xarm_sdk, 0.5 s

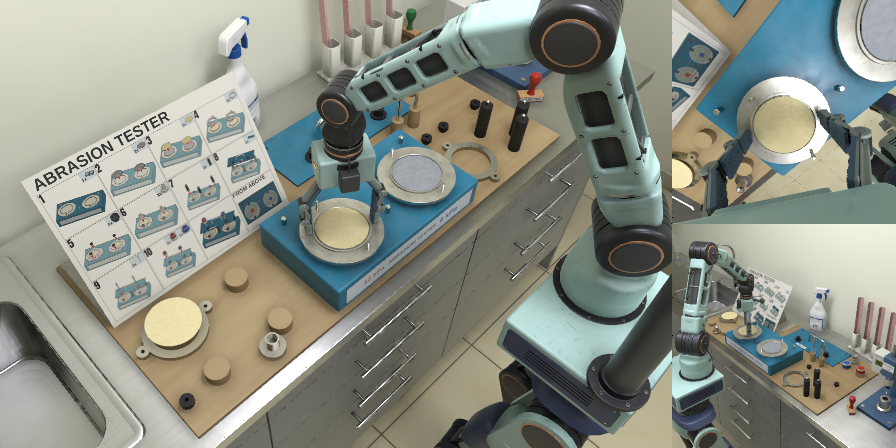R 438 192 119, -1 0 -100, -51 -86 0, 112. Base. Camera -84 734 1002, 45 -46 -76, -70 -71 1
arm.set_servo_cartesian([438.3, 192.1, 119.1, 179.8, 0.5, -30.4])
arm.set_gripper_position(689)
base.move(0.0, 0.0, 0.0)

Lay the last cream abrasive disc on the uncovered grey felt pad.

arm.set_servo_cartesian([438.4, 192.0, 157.7, 179.8, 0.5, -30.4])
base.move(-0.1, 0.2, 0.0)
